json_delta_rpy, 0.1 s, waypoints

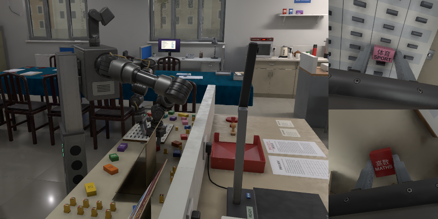R 287 -295 21, -5 11 -99, 93 36 0, 37. L 312 -75 33, 19 -13 -97, -60 -80 0, 46. Base. Camera -298 -1717 678, 40 88 -28, 91 -41 0

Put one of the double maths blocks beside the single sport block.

{"right": {"position": {"x": 0.5, "y": 0.7, "z": 22.8}, "rotation": {"roll": 0.0, "pitch": -0.1, "yaw": 0.1}, "grip": 0.26}, "left": {"position": {"x": 0.1, "y": -0.2, "z": 17.9}, "rotation": {"roll": -0.1, "pitch": 0.0, "yaw": 0.0}}}
